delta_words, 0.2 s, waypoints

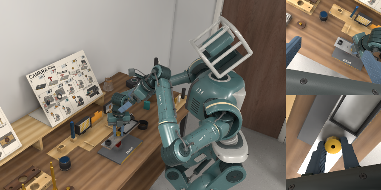R -75 1005 1213, -1 100 -1, 97 1 22, 27. L -31 694 1046, -62 77 18, 28 -1 96, 110. Base. Camera 1120, 3 53 85, 100 -5 0

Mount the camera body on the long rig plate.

R up 2 near 1 tipleft 1 close 17 L right 0 B500500500
